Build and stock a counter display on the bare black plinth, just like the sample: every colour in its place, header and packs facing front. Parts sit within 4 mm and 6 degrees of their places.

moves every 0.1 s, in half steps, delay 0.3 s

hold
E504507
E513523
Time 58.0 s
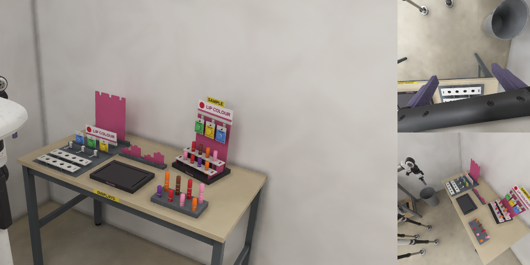C523 R304671614500600501404500528110e256638541

E520536
E520535
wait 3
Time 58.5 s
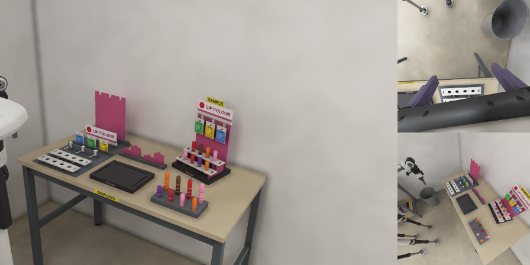C523 R304671614500600501404500528110e256638541

hold
hold
hold
hold
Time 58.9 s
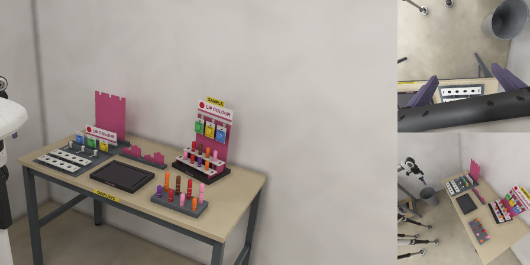C523 R304671614500600501404500528110e256638541

R500496500
R500482500e500482500
R500464500e500464500
R500450500e500452500
R500446500e502450501
R500452500e500454500
R500456500e500456500
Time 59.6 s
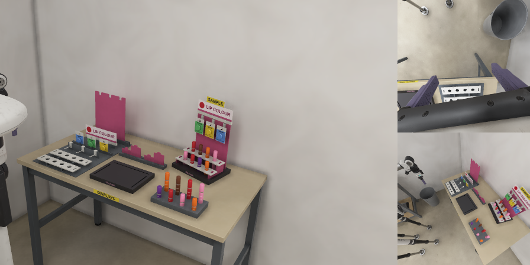C523 R304667614500600501404500528110e256634541

R500456500e500456500
R500458500e500458500
R500468500e498462499
R500484500
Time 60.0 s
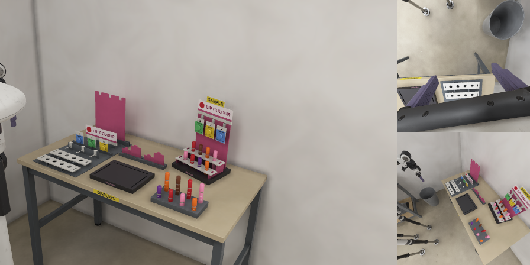C523 R304657614500600501404500528110e256624541

hold
hold
hold
hold
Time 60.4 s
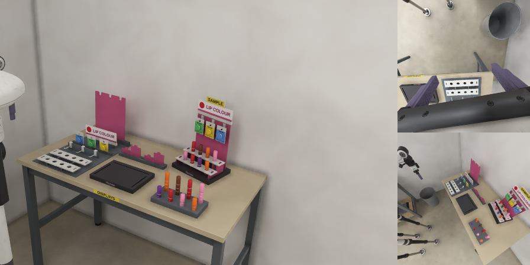C523 R304650614500600501404500528110e256616541

hold
B505501498
B515503495
B527506492
B538508488
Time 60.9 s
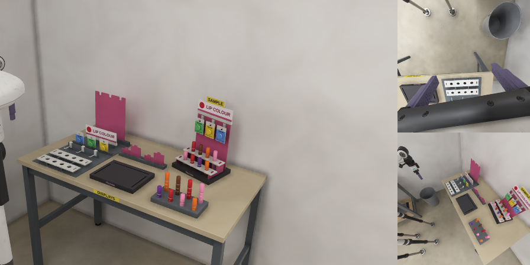C523 R304650614500600501404500528110e256617541

B548510485
B556512482
B561513481
B565513479
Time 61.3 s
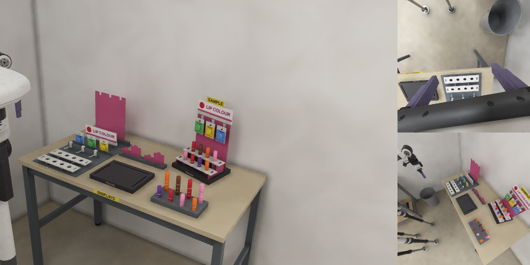C523 R308650624500600501405500531110e259617552

B567513479
B567513479
B564513480
B558512481
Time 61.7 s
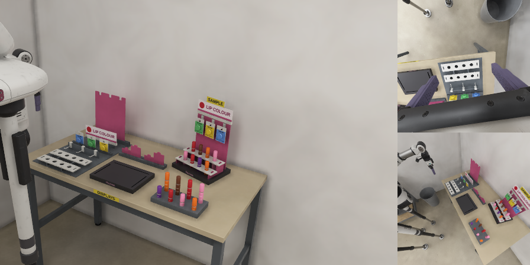C523 R319650650500600501407500536110e266617581

B551511483
B543509486
B533507489
B522505493
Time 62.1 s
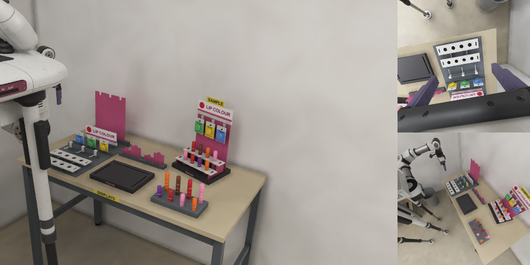C523 R334650678500600500409500541110e276617612

B510502497
hold
hold
hold
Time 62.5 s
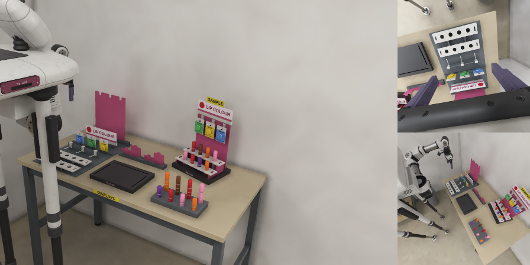C523 R342651692500600500410500544110e283617628

hold
hold
hold
R524510499500490500495
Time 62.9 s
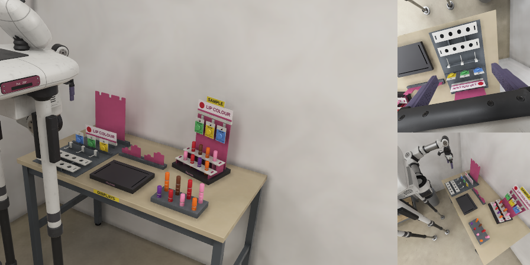C523 R342650692500600501410500544110e283617628

R554524500500480500484
R587538499500470500500
R606546499500462500480
R617552498500456500500
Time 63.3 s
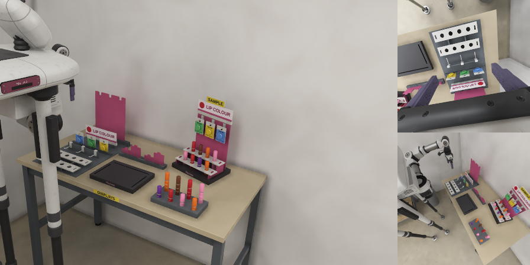C523 R344651692500600501409500542110e283617629

R622554498500454500489
R624554499500454500500e571480572
R624554499500454500489e579490575
R624554499502454499500e580524581
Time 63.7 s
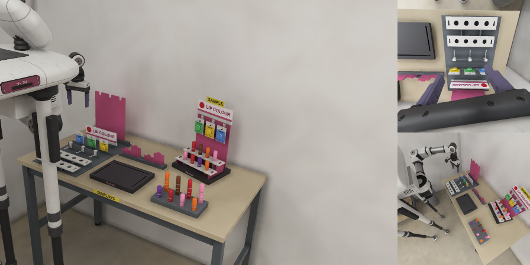C523 R365660692500600500402500517083e291614641

R625554500502454499489e586534580
R625552500501454497500e597520570
R625552500501454497492
R626552498500454500500
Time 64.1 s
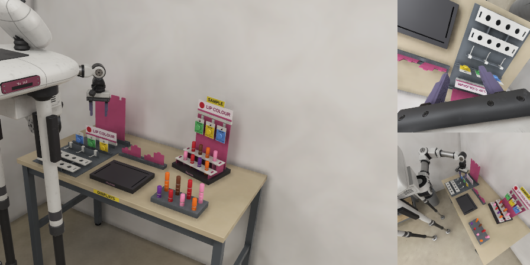C523 R390671692499600500401499484061e307614657

R624554499500454500493
R625554500502454499500
R625556500502454499497
R624556499502454499500
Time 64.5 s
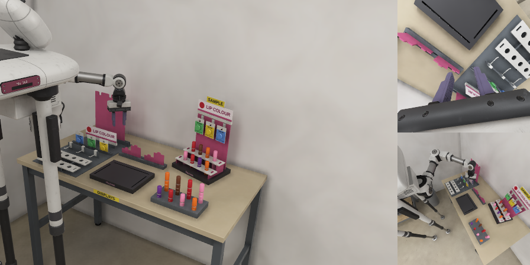C523 R417682692499600500412499452042e329617670

R623558500502454499500
R612562500502458499500
R597566501501462497500
R563564502501474497500
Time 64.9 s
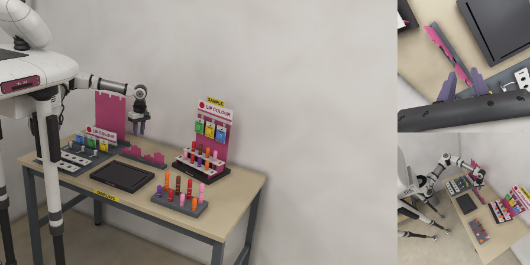C523 R443694691499600500432499426032e355622677

R528556502502488499500
R506532504502496499500
R501510502
hold
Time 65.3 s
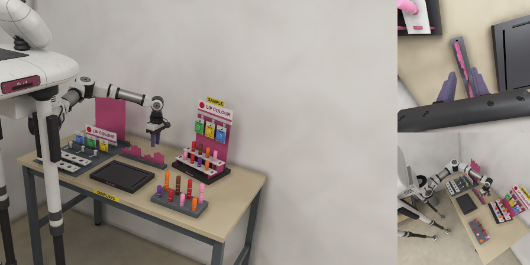C523 R462707691500600499454499411032e375631678

hold
R498518501
R499534503
R499548503
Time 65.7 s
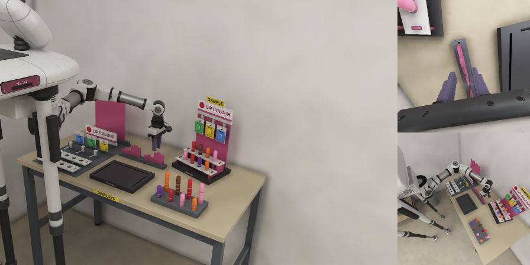C523 R463711691500600500456500410032e376633678

R500548500
R500542500
R500530500502500499468
R500514500
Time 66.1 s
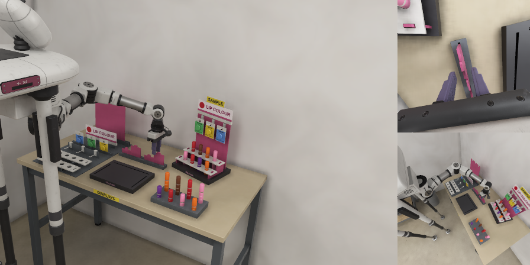C523 R463717692500600500456500410032e377636678

hold
hold
hold
hold
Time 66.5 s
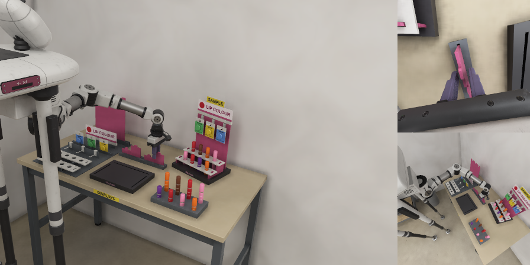C523 R463724692500600501456501410022e377640678

R500496500
R500474500500498500500
R500450496499492498500
R496440478500474500500
R489444454500454500500
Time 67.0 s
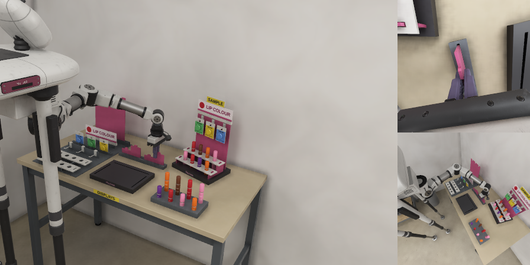C523 R463723692500600501456501410005e377639678

R486456431500438500500
R482470418498430501500
R479482412498428501500
R476488411498426501500
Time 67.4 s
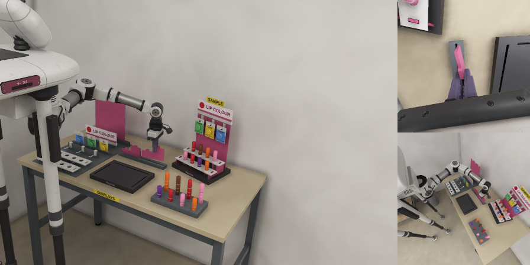C523 R462712685501600501478501403005e374632678

R475490410500426500500
R475494410500426500500
R475498410498426501500
R478502410498426501500
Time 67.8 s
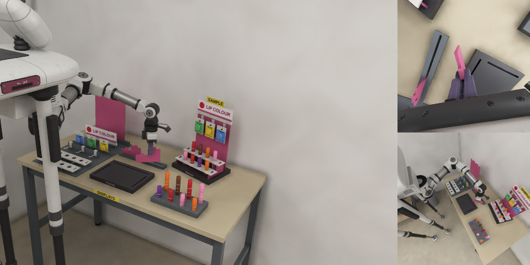C523 R457708667501600501530501404005e371624677

R478512415500430500500
R481524425500436500500
R488538453500456500500
R496546478498476501500
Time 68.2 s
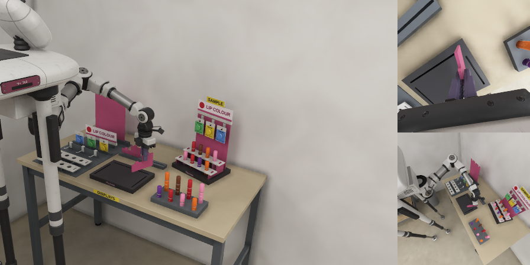C523 R452708648500600501574500432005e372618676

R499532494497490499500
hold
hold
hold
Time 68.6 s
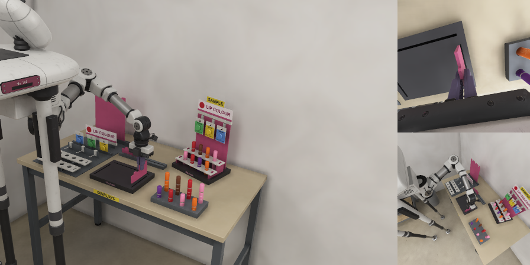C523 R450716639500600500589500455005e376619675

R502506499
R501514497
R501518497
R499520498
